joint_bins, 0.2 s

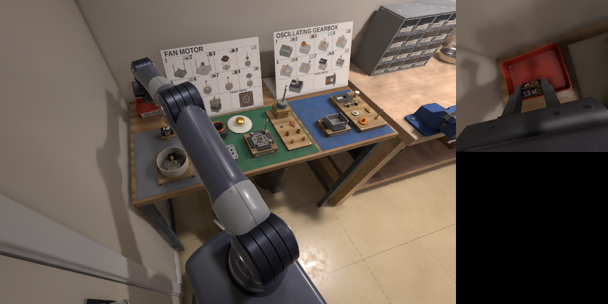R joints -4 74 23 0 55 16, 834 53 76, 47 3 -88, -18 -98 -12, 37. Torso joints 541. Base. Camera 7 117 677, 53 -30 -80, -49 -87 0

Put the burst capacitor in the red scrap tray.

129 135 124 128 125 127 66 128 128 128 128
